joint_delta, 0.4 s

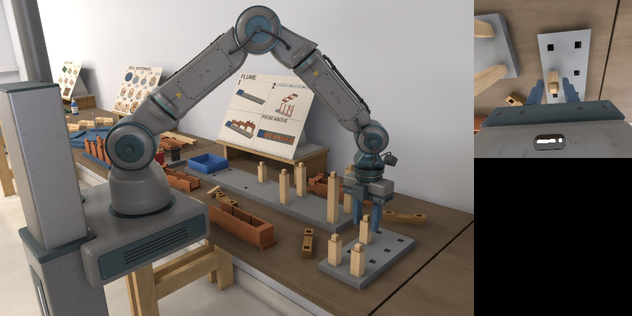R joints 37 47 -9 94 10 40 -50, 467 -377 69, 1 0 -100, 0 -100 0, 38. Torso joints 576. Base. Camera -329 -837 548, 61 73 -32, 75 -66 -5

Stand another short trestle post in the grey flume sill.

R501503501501501495499500 B500500500
